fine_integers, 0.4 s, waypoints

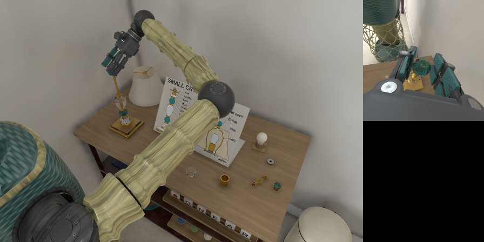R 623 205 360, -70 32 -64, 42 91 0, 41. Base. Camera 30 -544 943, 58 40 -71, 54 -84 -3
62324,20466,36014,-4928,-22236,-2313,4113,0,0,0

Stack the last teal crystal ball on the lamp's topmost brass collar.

62317,20474,30589,-4920,-22204,-2339,3009,-8,0,-4
